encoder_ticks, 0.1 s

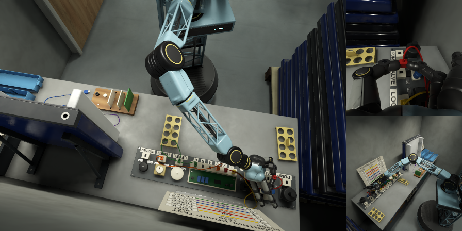R joints 26 75 51 76 25 21 -13, 977 236 124, 42 76 -50, 89 -46 4, 13, tips 0 -21 157, 30 119 161, 0 15 159, -30 126 156. Torso joints 465. Base. Camera 993 -209 1140, -36 3 -93, 15 99 -3
2344,2904,2634,2911,2338,2288,1899,13,0,-21,157,30,119,161,0,15,159,-30,126,156,465,0,0,2048

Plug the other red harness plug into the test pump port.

2324,2936,2616,2861,2337,2342,1880,0,0,-3,147,30,119,161,0,-13,141,-30,126,156,466,0,0,2048
